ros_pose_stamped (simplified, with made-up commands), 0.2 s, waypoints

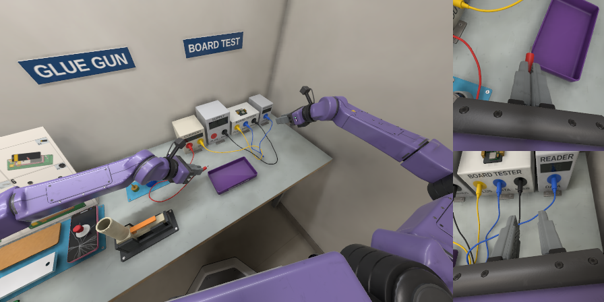R 623 -392 918, 69 32 -64, 42 -91 1, 30. L 474 13 855, 32 -61 -72, -88 -47 0, 5. Base. Head -13 48. Camera 127 -18 1333, 65 -15 -74, -23 -97 0
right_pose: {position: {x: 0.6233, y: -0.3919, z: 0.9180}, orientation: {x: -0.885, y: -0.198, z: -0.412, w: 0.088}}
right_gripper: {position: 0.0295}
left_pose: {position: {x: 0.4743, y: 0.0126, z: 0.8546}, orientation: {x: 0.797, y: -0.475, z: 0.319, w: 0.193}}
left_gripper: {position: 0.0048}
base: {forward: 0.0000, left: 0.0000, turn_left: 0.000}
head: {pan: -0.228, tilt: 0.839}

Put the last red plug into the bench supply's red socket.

right_pose: {position: {x: 0.6234, y: -0.3918, z: 0.9177}, orientation: {x: -0.885, y: -0.198, z: -0.412, w: 0.089}}
left_pose: {position: {x: 0.5008, y: -0.0136, z: 0.8564}, orientation: {x: 0.846, y: -0.379, z: 0.343, w: 0.153}}
left_gripper: {position: 0.0000}
base: {forward: -0.0001, left: 0.0000, turn_left: 0.000}
